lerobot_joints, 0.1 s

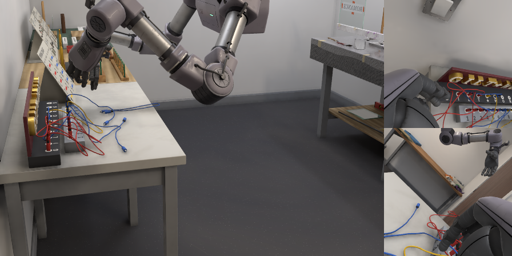R joints 15 35 92 93 -94 -82, 464 -294 151, 12 36 -93, -6 93 35, 9, tips 15 29 124, 22 64 126, 5 43 74, -11 40 66, -27 37 60. L joints 29 38 112 84 -100 69, 498 250 369, -33 -83 -46, -84 3 55, 96, tips 15 12 123, 26 -105 124, 5 -106 125, -16 -106 122, -40 -102 103. Torso joints 586. Base. Camera 580 1626 648, -25 -91 -34, -96 26 0
{"right_j1.pos": 14.9, "right_j2.pos": 34.5, "right_j3.pos": 92.2, "right_j4.pos": 93.0, "right_j5.pos": -94.1, "right_j6.pos": -81.9, "right_grip.pos": 10, "right_thumb_x.pos": 15.5, "right_thumb_y.pos": 29.2, "right_thumb_z.pos": 124.3, "right_index_x.pos": 21.9, "right_index_y.pos": 63.6, "right_index_z.pos": 125.8, "right_middle_x.pos": 5.0, "right_middle_y.pos": 43.5, "right_middle_z.pos": 74.0, "right_ring_x.pos": -11.3, "right_ring_y.pos": 39.7, "right_ring_z.pos": 65.6, "right_little_x.pos": -27.0, "right_little_y.pos": 37.3, "right_little_z.pos": 59.7, "left_j1.pos": 29.3, "left_j2.pos": 37.7, "left_j3.pos": 111.5, "left_j4.pos": 84.0, "left_j5.pos": -100.4, "left_j6.pos": 68.8, "left_grip.pos": 100, "left_thumb_x.pos": 15.1, "left_thumb_y.pos": 12.0, "left_thumb_z.pos": 123.1, "left_index_x.pos": 25.9, "left_index_y.pos": -105.4, "left_index_z.pos": 124.4, "left_middle_x.pos": 5.0, "left_middle_y.pos": -106.2, "left_middle_z.pos": 125.3, "left_ring_x.pos": -16.1, "left_ring_y.pos": -106.3, "left_ring_z.pos": 121.7, "left_little_x.pos": -39.7, "left_little_y.pos": -102.1, "left_little_z.pos": 103.2, "t1.pos": 585.9, "forward.pos": 0.0, "left.pos": 0.0, "turn_left.pos": 0.0}

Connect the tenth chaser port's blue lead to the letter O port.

{"right_j1.pos": 11.3, "right_j2.pos": 33.6, "right_j3.pos": 93.3, "right_j4.pos": 95.4, "right_j5.pos": -94.8, "right_j6.pos": -97.6, "right_grip.pos": 10, "right_thumb_x.pos": 15.5, "right_thumb_y.pos": 29.2, "right_thumb_z.pos": 124.3, "right_index_x.pos": 22.4, "right_index_y.pos": 63.8, "right_index_z.pos": 125.8, "right_middle_x.pos": 5.0, "right_middle_y.pos": 43.5, "right_middle_z.pos": 73.7, "right_ring_x.pos": -11.4, "right_ring_y.pos": 39.8, "right_ring_z.pos": 65.5, "right_little_x.pos": -27.0, "right_little_y.pos": 37.3, "right_little_z.pos": 59.8, "left_j1.pos": 29.3, "left_j2.pos": 37.7, "left_j3.pos": 111.5, "left_j4.pos": 84.0, "left_j5.pos": -100.3, "left_j6.pos": 68.8, "left_grip.pos": 100, "left_thumb_x.pos": 15.0, "left_thumb_y.pos": 12.0, "left_thumb_z.pos": 123.1, "left_index_x.pos": 25.9, "left_index_y.pos": -105.4, "left_index_z.pos": 124.4, "left_middle_x.pos": 5.0, "left_middle_y.pos": -106.2, "left_middle_z.pos": 125.3, "left_ring_x.pos": -16.1, "left_ring_y.pos": -106.3, "left_ring_z.pos": 121.7, "left_little_x.pos": -39.7, "left_little_y.pos": -102.0, "left_little_z.pos": 103.2, "t1.pos": 585.9, "forward.pos": 0.0, "left.pos": -0.1, "turn_left.pos": 0.0}
